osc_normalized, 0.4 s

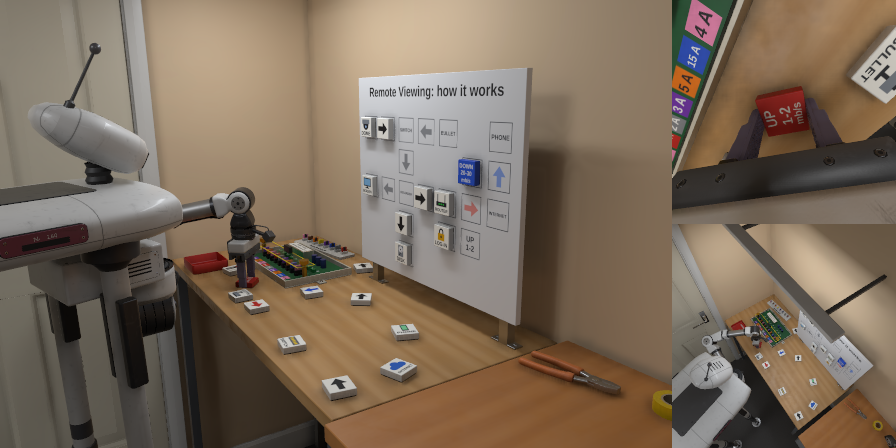R 581 85 17, 1 0 -100, -87 -49 -1, 49. Base. Camera -317 -1136 523, 70 68 -23, 69 -72 -3

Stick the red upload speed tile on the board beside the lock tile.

[0.005, -0.062, 0.262, 0.000, 0.000, 0.000, 0.26, 0.000, 0.000, 0.000]
